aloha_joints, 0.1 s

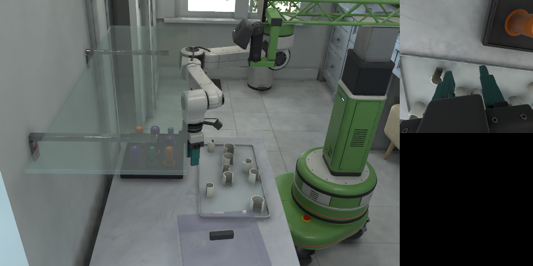R joints -14 92 -91 95 92 -88 89, 672 469 125, 0 0 -100, 33 -94 0, 43. Torso joints 286. Base. Camera 678 1599 929, -2 -85 -53, -100 1 3
[-0.238, 1.601, -1.595, 1.661, 1.600, -1.542, 1.561, 0.45, 0.286, 0.000, 0.000, 0.000]

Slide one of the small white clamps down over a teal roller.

[-0.347, 1.573, -1.622, 1.609, 1.574, -1.517, 1.633, 0.45, 0.289, 0.000, 0.000, 0.000]
